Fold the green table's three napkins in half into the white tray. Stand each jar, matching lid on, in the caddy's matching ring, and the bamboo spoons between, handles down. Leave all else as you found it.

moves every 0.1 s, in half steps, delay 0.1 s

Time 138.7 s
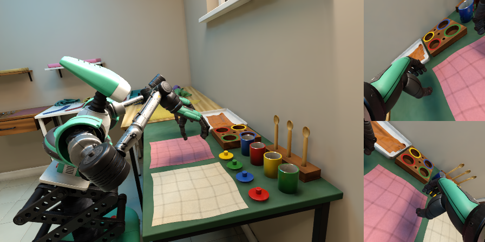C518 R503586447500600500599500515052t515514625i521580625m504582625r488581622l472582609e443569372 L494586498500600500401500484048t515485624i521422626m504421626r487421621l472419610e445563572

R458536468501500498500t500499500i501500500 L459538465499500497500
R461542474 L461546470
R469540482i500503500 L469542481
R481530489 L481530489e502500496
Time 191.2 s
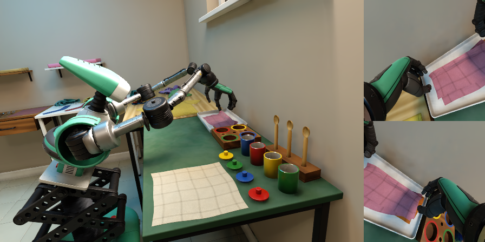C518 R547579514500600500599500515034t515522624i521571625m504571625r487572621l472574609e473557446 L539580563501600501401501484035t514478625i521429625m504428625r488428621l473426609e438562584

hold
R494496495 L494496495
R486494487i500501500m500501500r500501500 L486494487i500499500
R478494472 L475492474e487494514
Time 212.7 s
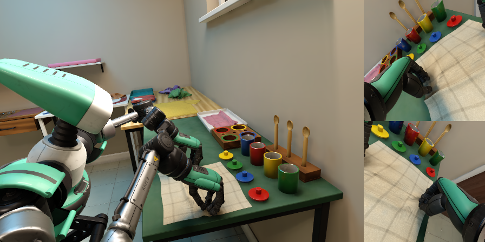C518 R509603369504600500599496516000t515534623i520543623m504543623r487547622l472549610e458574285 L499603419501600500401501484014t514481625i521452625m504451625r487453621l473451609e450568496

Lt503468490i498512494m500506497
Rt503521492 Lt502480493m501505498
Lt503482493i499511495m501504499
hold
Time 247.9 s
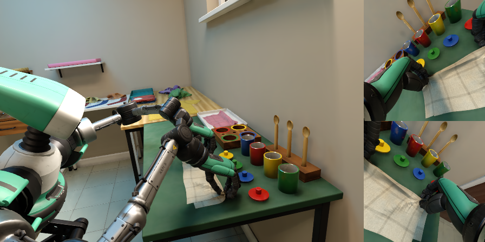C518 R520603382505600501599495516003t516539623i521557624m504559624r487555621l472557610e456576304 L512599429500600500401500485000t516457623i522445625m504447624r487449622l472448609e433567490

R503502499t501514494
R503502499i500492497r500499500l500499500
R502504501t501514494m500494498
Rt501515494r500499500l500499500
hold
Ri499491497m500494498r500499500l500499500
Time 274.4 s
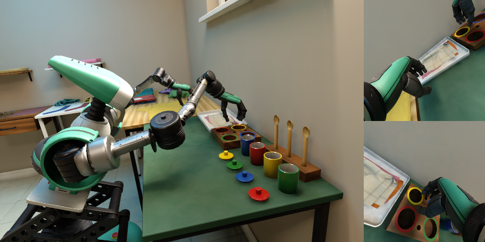C518 R552584482505600501599495511035t515521625i521572625m504572625r487573622l473575610e483562408 L503576538517598503402517489041t514481624i521425625m504425626r487425622l472423609e405569578

hold
hold
hold
hold
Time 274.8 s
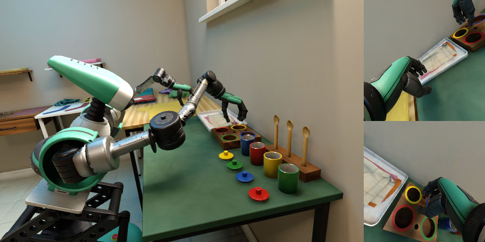C518 R552584481505600500599495511035t515521625i521572625m504572625r487573622l473575610e484562407 L502577538517598502402517489041t514481624i521425625m504425626r487425622l472423609e405569577

hold
hold
hold
hold
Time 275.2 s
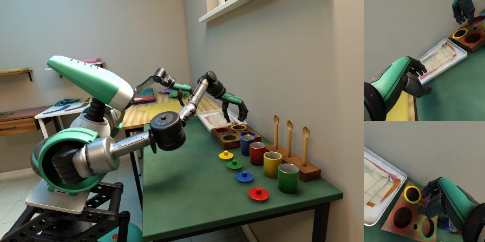C518 R552584481505600500599495511035t515521625i521572625m504572625r487573622l473575610e484562407 L503577537517598502402517489041t514481624i521425625m504425626r487425622l472423609e405569576

hold
E491500
E467500
E434500
E406500
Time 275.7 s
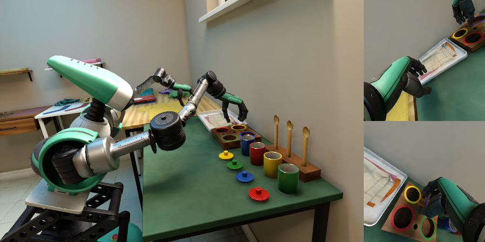C518 R552584481505600500599495511035t515521625i521572625m504572625r487573622l473575610e484562407 L503577537517598502402517489041t514481624i521425625m504425626r487425622l472423609e405569576

E395500
E405500
E435500
hold
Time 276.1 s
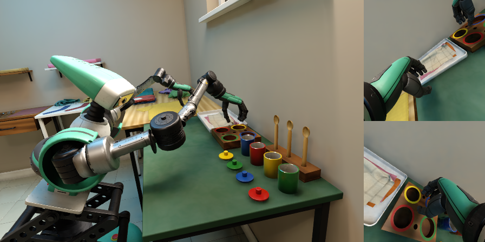C518 R552584481505600500599495511035t515521625i521572625m504572625r487573622l473575610e484562407 L503577537517598502402517489041t514481624i521425625m504425626r487425622l472423609e405569576

hold
hold
hold
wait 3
Rt500498500i500504501m500501500r500499499
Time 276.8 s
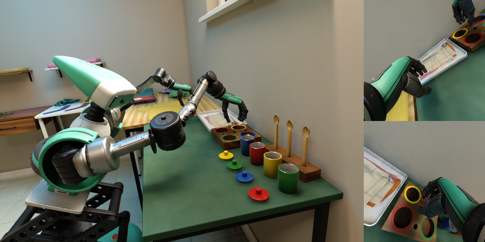C518 R552584481505600500599495511035t515521625i521572625m504572625r487573622l473575610e484562407 L503577537517598502402517489041t514481624i521425625m504425626r487425622l472423609e405569576

Rt500489501i501514502m500508501r501492497l500497499
Rt500477501i502523502m501520502r501476481l504479492
Rt500471498i502524499m502529500r502469461l506467476
Rt501477497i502520497m502526499r503477451l505470459
Ri501511497r502491467l502484460
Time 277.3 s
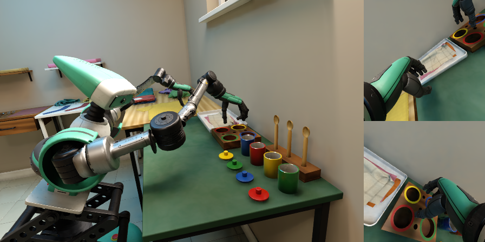C518 R552584481505600500599495511077t515501626i523595627m505591627r488549603l476554601e484562407 L503577537517598502402517489041t514481624i521425625m504425626r487425622l472423609e405569576

Rl500497475
Rl501500493
Rr500501496l501501496
R498498498
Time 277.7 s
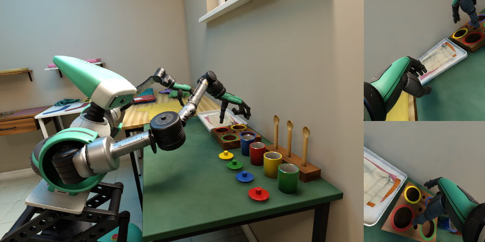C518 R552584481505600500599495511096t515488623i524605624m506606626r490540570l478538562e484562407 L503577537517598502402517489041t514481624i521425625m504425626r487425622l472423609e405569576

R493496491r500500498l500500498
R485494480500498502500t500502501i500498501m500498500r500500499
R472490464
R464486449499496504500t500504501i500497501m500497500
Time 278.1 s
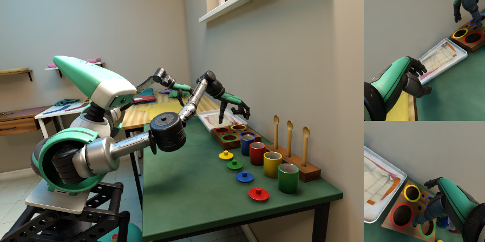C518 R550584479505600501599495511096t515488623i524605624m506606626r490540567l479539560e484562404 L503577537517598502402517489041t514481624i521425625m504425626r487425622l472423609e405569576

R458484434499496504500t500507502i500499500m500499500l500501499
R456484426499496504500t500502500i500499500l500501500
R460486423499496506500t499502500i500496500m500496500
R468490422499496506500t500503499i500494500e488500423
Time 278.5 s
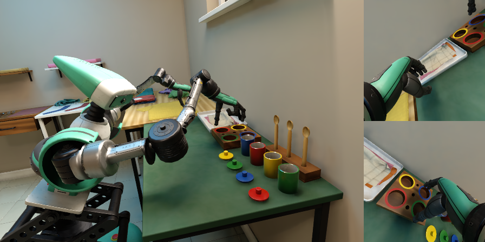C518 R542581466503600500599497514094t515494625i523603625m506604626r490540566l479539559e485563389 L503577537517598502402517489041t514481624i521425625m504425626r487425622l472423609e405569576

R474496421t500504500i500494500m500496500
R480498418t500505500i500495500m500496500
R483500416t500504500i500496500m500496500
R485500413t500505500i500495500m500496500
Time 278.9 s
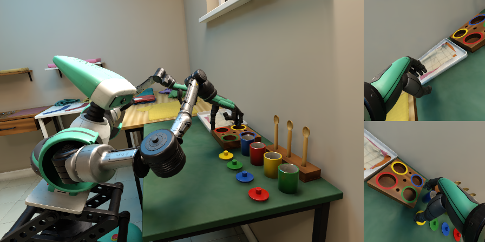C518 R536579450501600500599499515084t515498624i523595625m506599626r490540566l479539560e482565373 L503577537517598502402517489041t514481624i521425625m504425626r487425622l472423609e405569576

R487500413t500505500i500496500m500496500
R491500412t500505500i500495500m500492500
R497502411t500505500i500496500m500495500e462508435
R501502413t500505500i500495500m500495500e458506438
